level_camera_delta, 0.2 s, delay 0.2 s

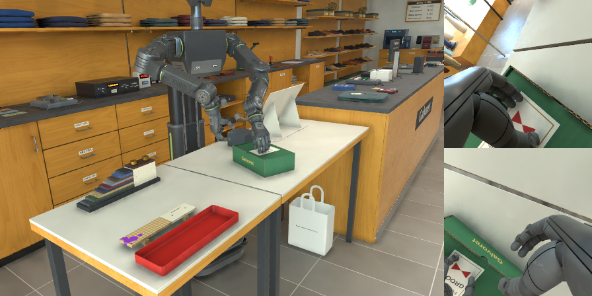R 21 396 1436, 73 53 42, -46 85 -27, 36, tips 12 15 104, 20 63 105, 5 64 105, -9 34 56, -18 33 50. L 142 483 1473, 1 100 0, -26 0 96, 43, tips 13 -11 104, 18 -67 105, 3 -67 105, -11 -67 102, -23 -70 91. Base. Camera 1372, -1 31 95, 100 3 0

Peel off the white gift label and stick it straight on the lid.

R500500501500500500501t500500500i500501500m500501500r500500500l500500500 L499500500500500500501t501500500i500500500m500499501r500500500l500500500
